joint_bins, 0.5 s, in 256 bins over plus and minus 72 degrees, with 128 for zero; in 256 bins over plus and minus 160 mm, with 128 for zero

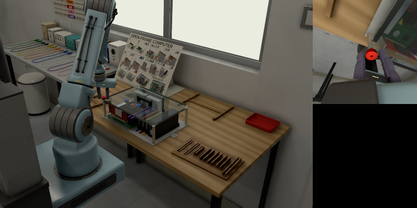R joints -22 33 27 119 -36 40 18, 382 297 114, 0 0 -100, 62 -79 0, 28. Torso joints 473. Base. Camera -356 -781 742, 64 62 -46, 70 -72 0

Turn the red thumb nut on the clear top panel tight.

147 133 152 132 104 134 35 98 128 128 128 128
